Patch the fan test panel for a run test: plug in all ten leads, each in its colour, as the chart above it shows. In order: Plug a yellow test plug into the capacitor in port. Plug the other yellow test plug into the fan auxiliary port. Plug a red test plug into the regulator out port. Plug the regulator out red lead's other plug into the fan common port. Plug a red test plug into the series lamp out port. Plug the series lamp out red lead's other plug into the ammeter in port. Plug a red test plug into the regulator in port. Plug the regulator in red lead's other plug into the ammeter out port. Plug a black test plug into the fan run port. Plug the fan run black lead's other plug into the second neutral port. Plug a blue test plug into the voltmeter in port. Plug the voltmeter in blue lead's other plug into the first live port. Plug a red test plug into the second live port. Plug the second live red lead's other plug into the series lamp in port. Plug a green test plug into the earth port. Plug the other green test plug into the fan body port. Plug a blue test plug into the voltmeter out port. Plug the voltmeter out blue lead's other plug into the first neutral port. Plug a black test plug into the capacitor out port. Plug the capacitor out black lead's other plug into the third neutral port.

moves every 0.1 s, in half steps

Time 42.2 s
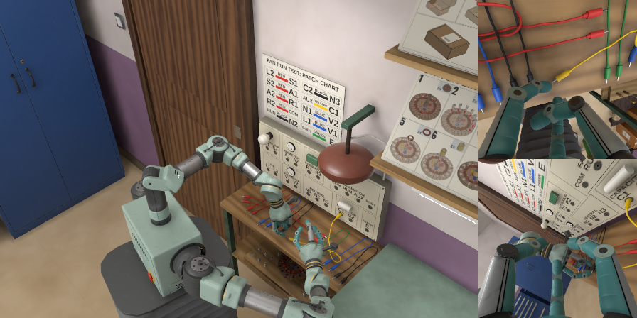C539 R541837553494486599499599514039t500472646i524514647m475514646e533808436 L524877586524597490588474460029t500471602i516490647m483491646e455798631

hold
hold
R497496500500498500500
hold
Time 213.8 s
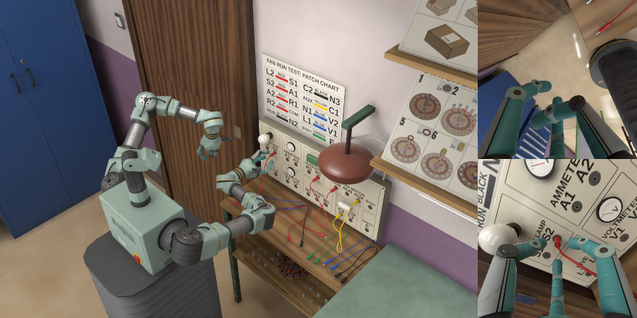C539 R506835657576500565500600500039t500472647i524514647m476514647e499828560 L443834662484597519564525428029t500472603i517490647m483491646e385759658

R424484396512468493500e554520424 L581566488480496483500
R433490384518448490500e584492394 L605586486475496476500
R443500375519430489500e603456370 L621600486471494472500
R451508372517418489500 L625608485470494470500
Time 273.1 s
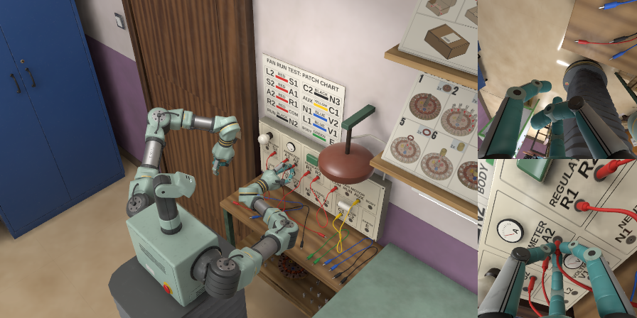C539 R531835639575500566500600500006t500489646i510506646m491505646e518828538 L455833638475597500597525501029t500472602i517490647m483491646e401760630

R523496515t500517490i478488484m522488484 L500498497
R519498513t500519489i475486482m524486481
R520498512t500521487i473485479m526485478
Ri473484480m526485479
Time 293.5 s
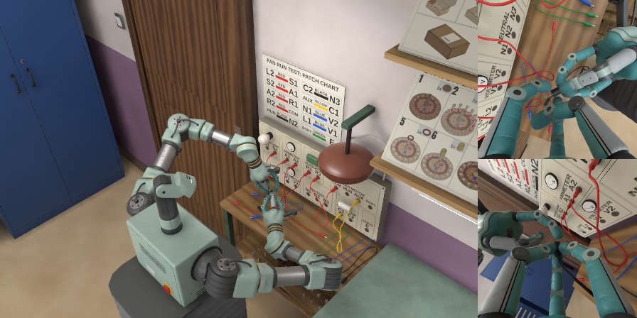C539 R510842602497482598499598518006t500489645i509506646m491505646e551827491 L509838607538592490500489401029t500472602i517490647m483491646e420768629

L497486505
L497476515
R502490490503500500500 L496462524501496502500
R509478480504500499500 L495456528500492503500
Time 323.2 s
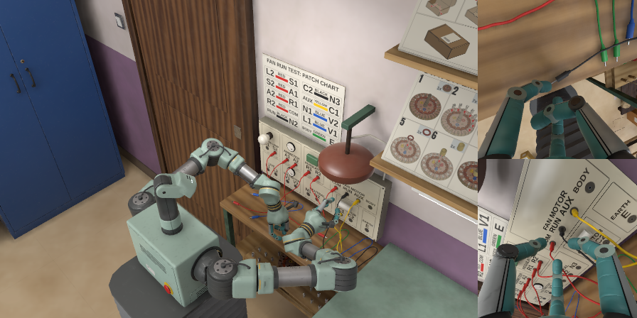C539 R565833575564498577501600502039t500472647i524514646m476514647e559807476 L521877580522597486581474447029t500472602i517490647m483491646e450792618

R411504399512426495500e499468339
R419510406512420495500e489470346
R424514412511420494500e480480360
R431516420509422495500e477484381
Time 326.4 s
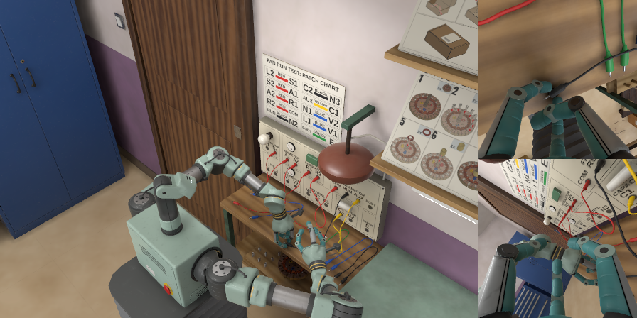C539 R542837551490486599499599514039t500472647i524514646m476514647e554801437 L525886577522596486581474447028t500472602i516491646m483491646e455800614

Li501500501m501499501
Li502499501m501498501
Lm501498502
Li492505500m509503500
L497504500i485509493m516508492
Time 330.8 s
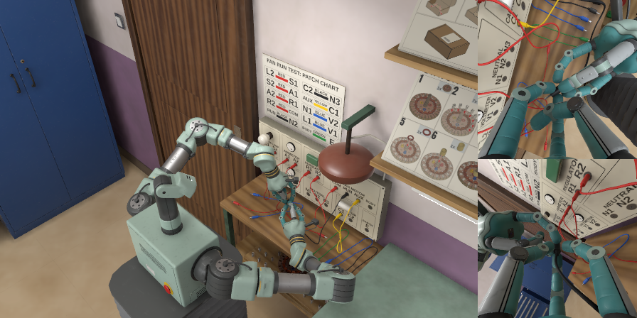C539 R528841587490482598498598518013t500486647i514508647m488507647e557817472 L526838591538592491500490401020t500472601i512495646m489495645e439768620

Rt500505500i496497500m505497500
Rt500499500i495498500m501500499
Rt500505498i495497497m507496496
Rt500514492i485491490m518489488
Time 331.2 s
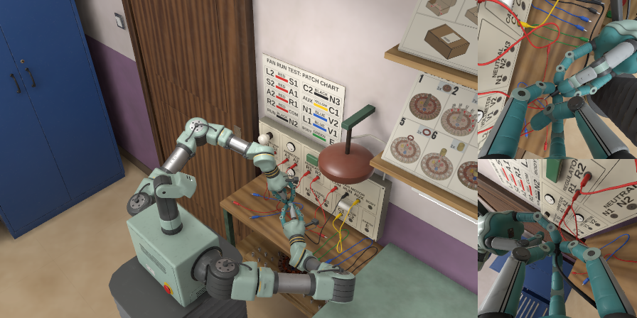C539 R527841587490482598498598518009t500487647i511506647m490506647e557817472 L526838591538592491500490401020t500472601i512494646m489495645e439768620

Rt500519490i480489486m523486484
hold
hold
Rt500516491 Lt500500499i508495500m492495499
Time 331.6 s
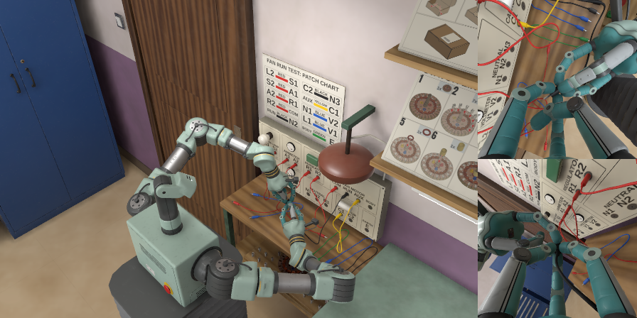C539 R527841587490482598498598518006t500489646i510506646m491506647e557817473 L526838591538592491500490401020t500472601i512494646m489494645e439768620

Li508495499
Li508495499m492495499
Lt500500501i503498500m495497501
Li499500501m500500502
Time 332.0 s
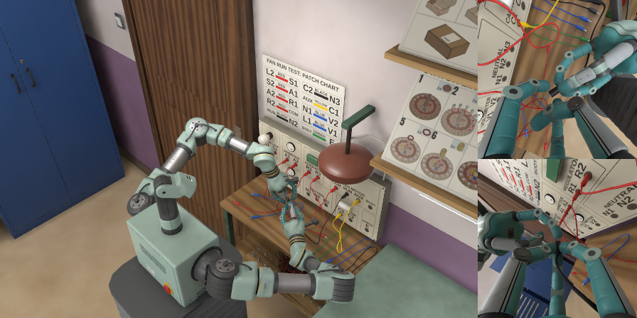C539 R527841587490482598498598518006t500489646i510506646m491506647e557817473 L526838591538592491500490401032t500472601i520489645m481489644e439768620

Lt500500502i497501502m502501503
hold
hold
hold
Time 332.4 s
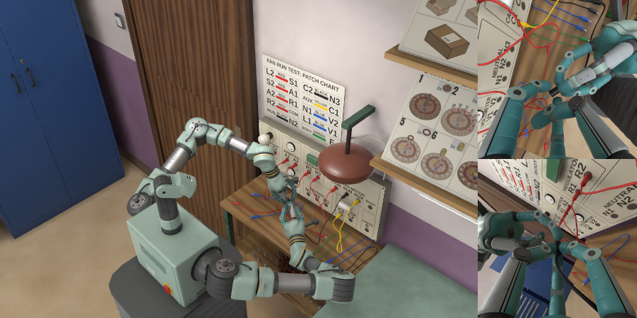C539 R527841587490482598498598518006t500489646i510506646m491506647e557817473 L526838591538592491500490401029t500472603i517490647m483490647e439768620

hold
L496486508
R497498500498502501500 L493474519500498500500
R496504501491510502500 L481460534500492503500
R495514504483522504500m521486485 L467456545501484507500
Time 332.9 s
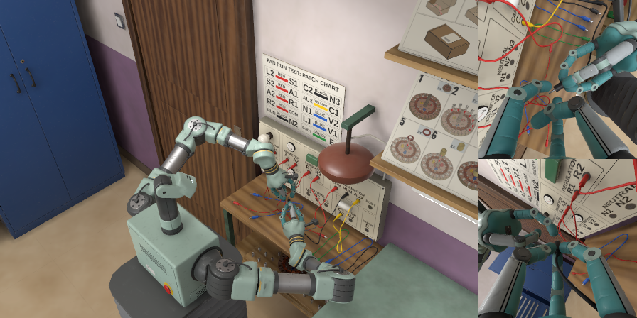C539 R528842587492484598498599516006t500489646i510506646m491506647e557817472 L525835594537592491501490401029t500472603i517490647m483490647e438767621

R492528506475538505500 L453464547500474510500
R491540510471552503500e485544541 L443476544500468513500
R487556513468566503500e473572564 L435488541500462516500
R490568516470580501500i481488487e449612589 L426496543501456520500
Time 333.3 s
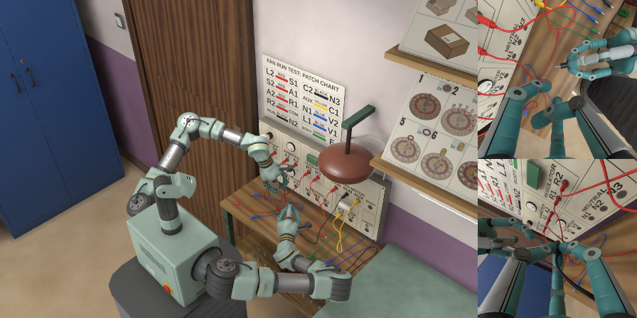C539 R528847589518496598498600504006t500489646i510506646m491506647e556822477 L517832601532595497518491402029t500472603i517490647m483490647e432762622

R490580519476590499500t500519489i478487484m524485482e419648609 L421498545499450521500
R491586520485594497500t500521487i475486481m527484479 L416500546501446523500
R500580526493588495500t500523486i473485479m529483477 L413500546498446523500
R517568536502572496500 L412502547495446522500
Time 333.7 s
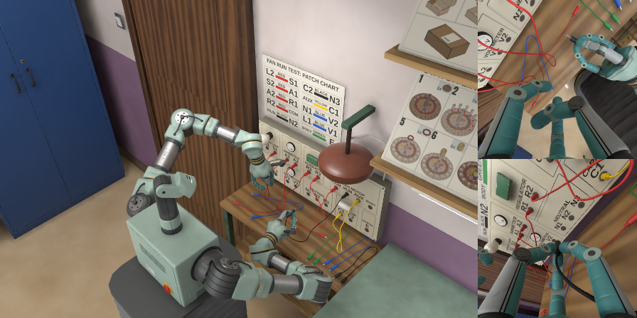C539 R528860592559503581500600497005t500490646i510506646m492506647e543844492 L505832608521598503544494411029t500472603i517490647m483490647e426758623

R538550549507552496500 L412502547492446522500
R560536562 L413502546492446522500
R574524571e485482560 L416500546491446523500
R583516574e502462556 L418502545491448520500
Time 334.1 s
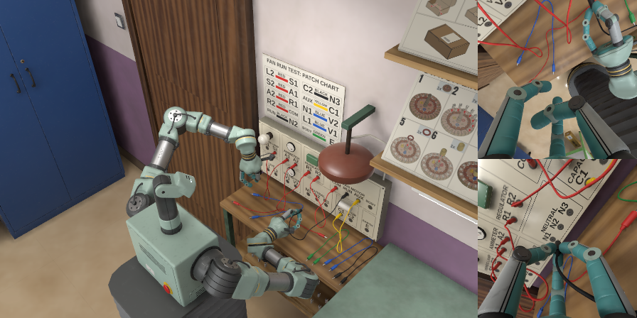C539 R537866601572500570501600500005t500490646i510506646m492506647e532852502 L491833615509600503567496426029t500472603i517490647m483490647e419757624

R577512568e505458550 L427500540491452518500
R562508555e503466541 L440500531493462514500
R542504538e500476531 L457498520496474511500
R524500519t500521487i475486481m526483479 L474498509498484507500
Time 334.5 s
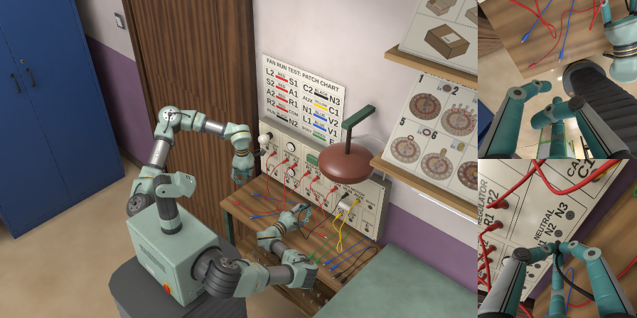C539 R546868610572499569501600500005t500490646i510506646m492506647e533847508 L482833620502600500581499441029t500472603i517490647m483490647e413757626

Rt500516491i481489487m521486485 L487498503
hold
hold
hold
hold
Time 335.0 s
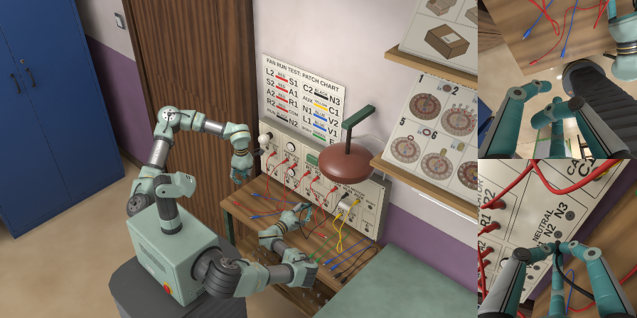C539 R547868611572500569500600500006t500489646i510506646m491506647e533846509 L481833621501600500582500443029t500472603i517490647m483490647e413756626

hold
hold
R502496496 L501496494
hold
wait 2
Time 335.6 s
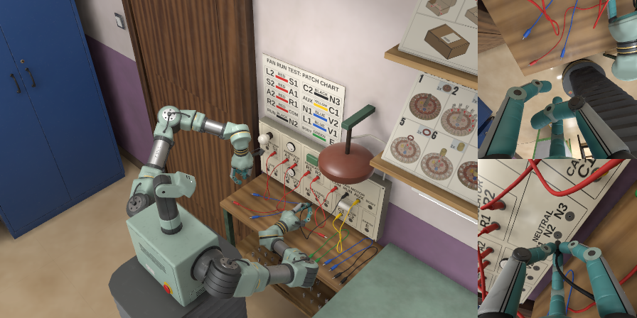C539 R547868610572500569500600500006t500489646i510506646m491506647e533846509 L482833620501600500582500443029t500472603i517490647m483490647e413756626

L500498497
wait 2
R504498502500502500500
R509498508
R517498517
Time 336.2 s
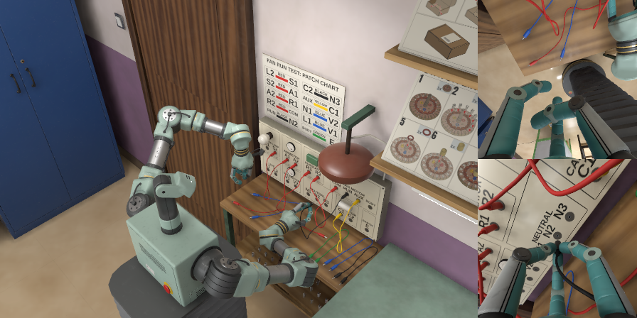C539 R548868611573500569500600500006t500489646i510506646m491506647e533846509 L482833620501600500582500443029t500472603i517490647m483490647e413756626

R522498521502502499500
R524498522
R522498521
R521496519
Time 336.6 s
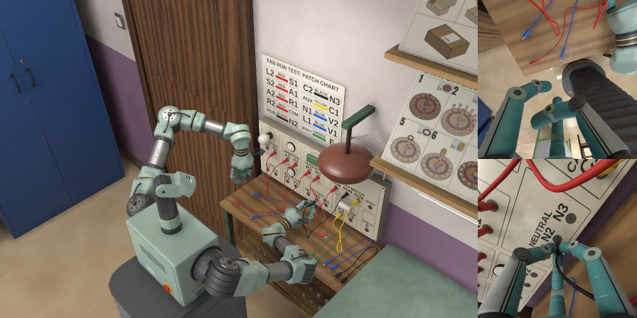C539 R552868615573499568501600500006t500489646i510506646m491506647e532845512 L482833620501600500582500443029t500472603i517490647m483490647e413756626

R520494517
R521496516
R524496516t500518489i478487484m524485482
R520496515t500521487i475486482m526484479
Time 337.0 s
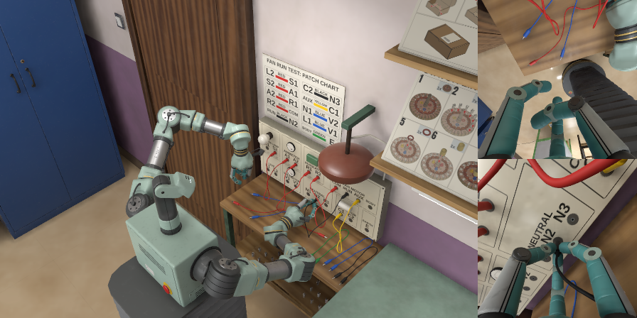C539 R553868617573499569501600501005t500490646i510506646m492506647e531844514 L481833620501600500582500443029t500472603i517490647m483490647e413756626

Rt500522486i473485480m529482477
hold
hold
hold
hold
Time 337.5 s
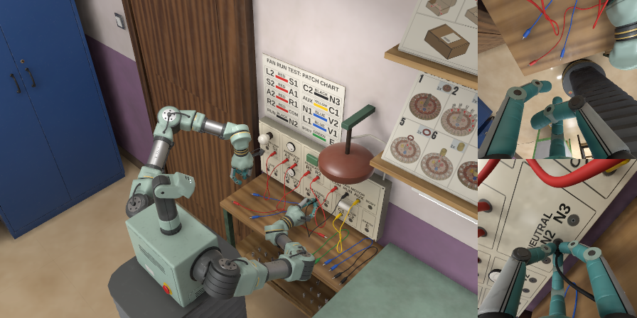C539 R554868617573499569501600500005t500490646i510506645m492506646e531843515 L482833620501600500582500443029t500472603i517490647m483490647e413757626

hold
R506498501
R502496496
R499498496
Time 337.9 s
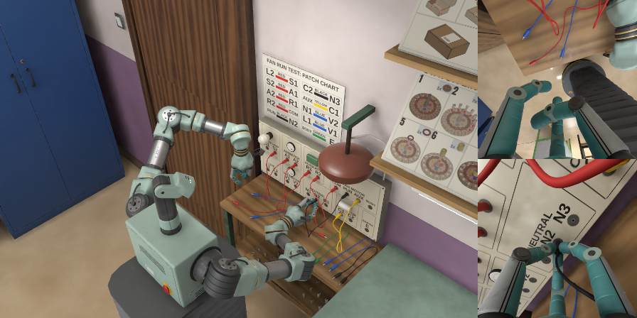C539 R554868617573499569501600500005t500490646i510506646m492506647e531843514 L482833620501600500582500443029t500472603i517490647m483490647e413757626

R498498494
R498498494
hold
hold
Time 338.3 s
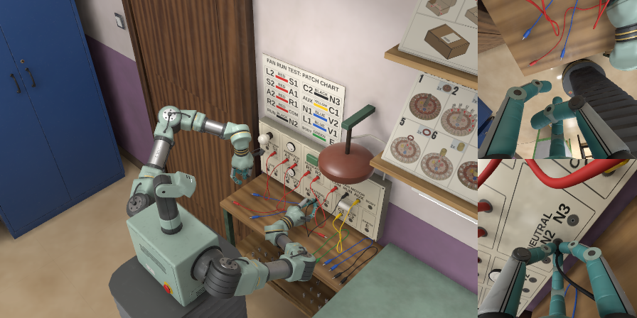C539 R554868617573499568501600501005t500490646i510506646m492506647e532844514 L482833621501600500582500443029t500472603i517490647m483490647e413756626

Rt500517490i479488485m522486483
Rt500516491i481489487m521487485
hold
Rt500516491m521487485 L499496496
Rt500509494i488494492m513491490 L498496491500498500500
Rt500494499i502502498m497501497 L498496486500494500500
R500496497t500485500i512508500m486507499 L498496476500488500500
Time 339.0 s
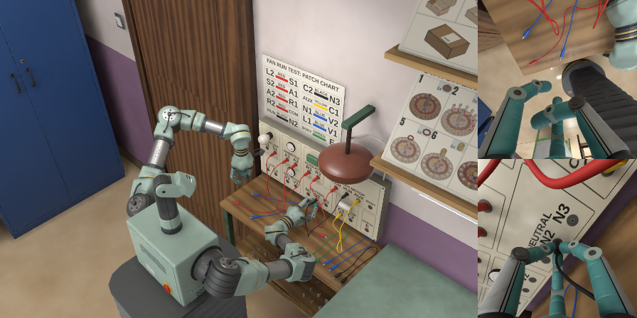C539 R554868617573499568501600500008t500487646i511506645m491506646e532844514 L482833620501600500583500444029t500472603i517490647m483490647e413756626

Rt500484501i514509502m484509501 L498498466500480500500
Ri512507502 L495498457500476500500
Rt500496500i505503501m494503501 L494498453500472500500
R495496494 L494498453500470500500
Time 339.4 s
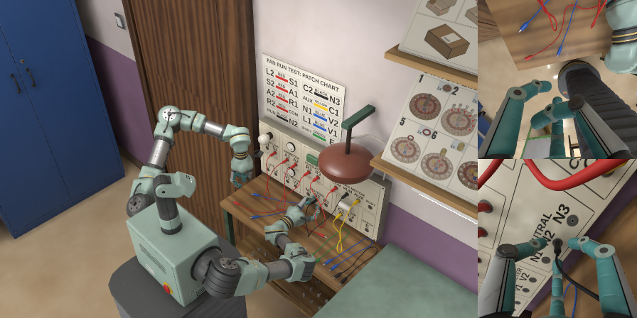C539 R554868617573499568501600500040t500472647i524514647m476514647e532844514 L481833615501600500588500453029t500472603i517490647m483490647e413756626

R486494486 L495498450500470500500e514490491
R467492470 L495498450500470500500
R450486453e510514471 L495496450500470500500
R431472435500492500500e521512457 L493496448500470500500
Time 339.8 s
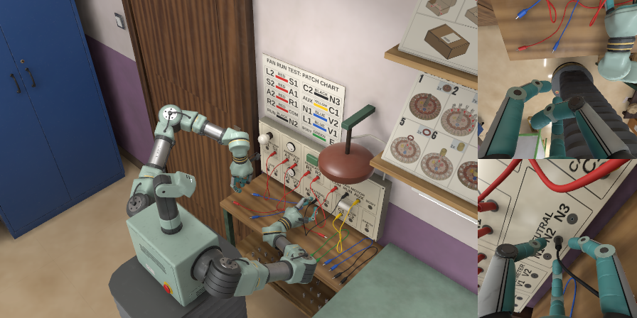C539 R551867614573499568501600500040t500472646i524514647m475514647e532845511 L481833608500600500594500467029t500472603i517490647m483490647e415754624

R418454430500482500500e535500442 L493496448500470500500
R415430435500462500500e562464430 L495498450500470500500
R418408446500440500500 L495498450500470500500
R424390459500422500500 L496498449500470500500
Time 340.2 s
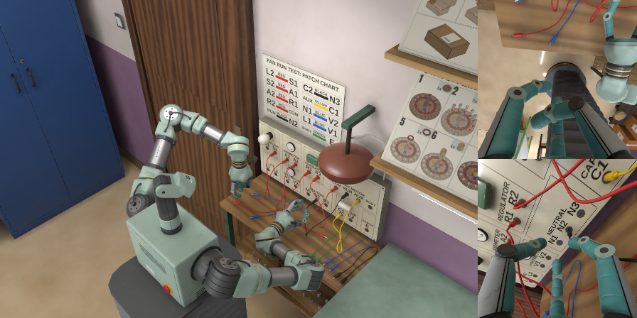C539 R538859605562500578500600500040t500472646i524514647m475514647e539842502 L480833601500600501598500482029t500472603i517490647m483490647e416753623

R429380468500410500500 L495498450500470500500
R433380475500406500500 L496498451500472500500
R437384480500408500500e571338423 L494498455497474500500
R446404482500422500500e549370436 L495498463499478498500
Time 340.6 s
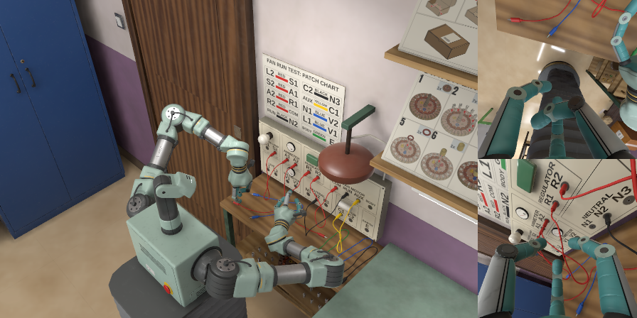C539 R528842602522499597500600501040t500472646i524514647m475514647e553820490 L480833594500600501600500497029t500472603i517490647m483490647e419752622

R459426485497438500500 L494498471499482498500
R474456490497460500500 L496498483
hold
hold
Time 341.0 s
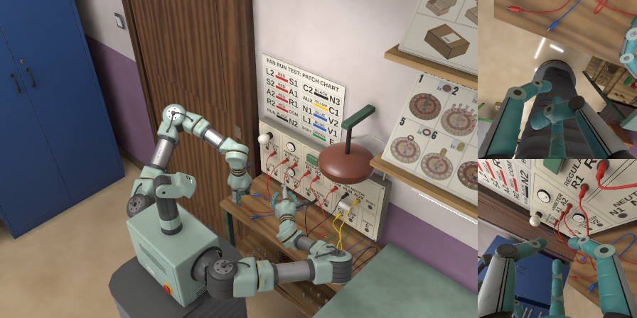C539 R522834600496500600500600500040t500472646i524514647m475514647e557809485 L479833590501600500600499504029t500472603i517490647m483490647e420752621

R496494498
hold
hold
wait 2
R497496500
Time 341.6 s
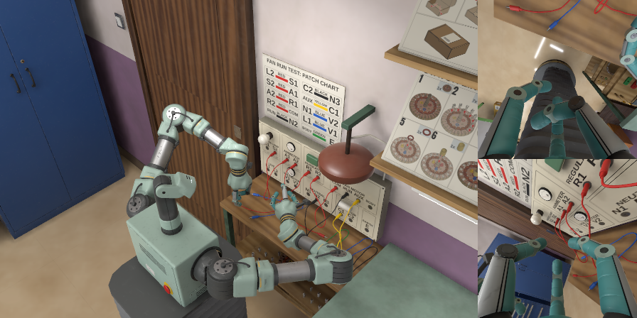C539 R522833600494500600500600500040t500472646i524514647m475514647e557808484 L479833590501600500600499505029t500472603i517490647m483490647e420752621

L497498500
hold
hold
hold
B500501501
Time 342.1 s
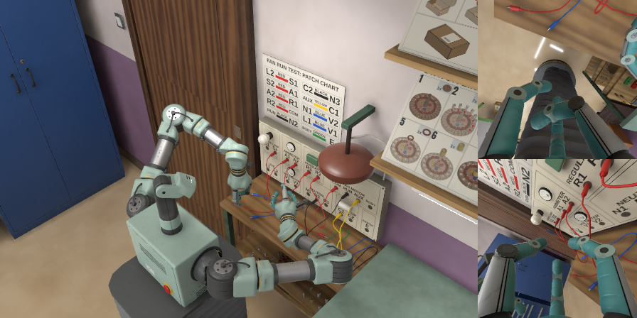C539 R521833600494500600500600500040t500472646i524514647m475514647e557808484 L479833590501600500600499505029t500472603i517490647m483490647e420752621

B501508504
B502521510
R494498505 B503537518
B503550525
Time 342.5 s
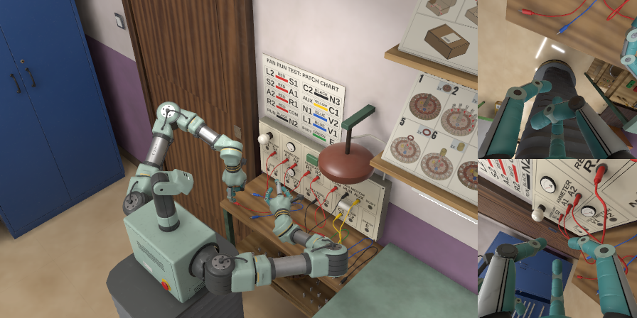C539 R513833610491499600499600501040t500472646i524514647m475514647e553808494 L471833599500600501600500508029t500472603i517490647m483490647e412752627

B503559530
B504562532
B504561531
B504555528
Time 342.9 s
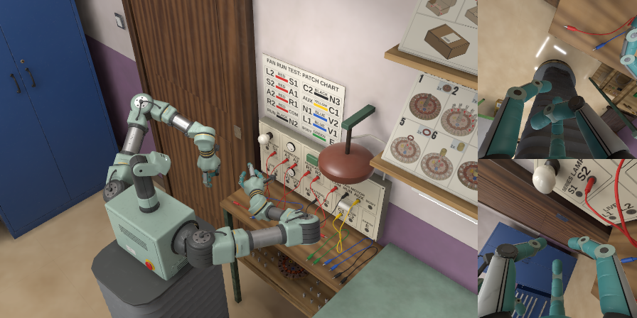C539 R485833638482500598500600500040t500472646i524514647m475514647e537808523 L444833623501600500599499517029t500472603i517490647m483490647e385752644

B503546523
B502532516
B501516508
hold
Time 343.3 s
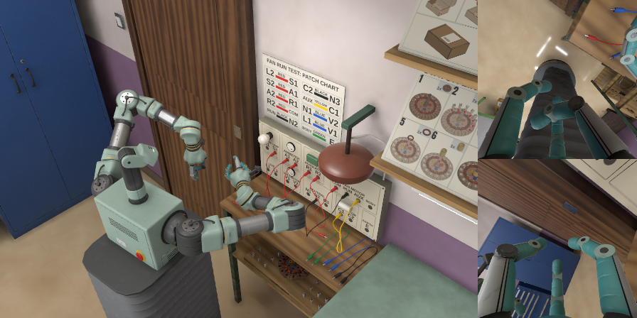C539 R472833649479500598500600500040t500472646i524514647m475514647e527808539 L432833632501600500598499521029t500472603i517490647m483490647e370751652

hold
hold
hold
hold
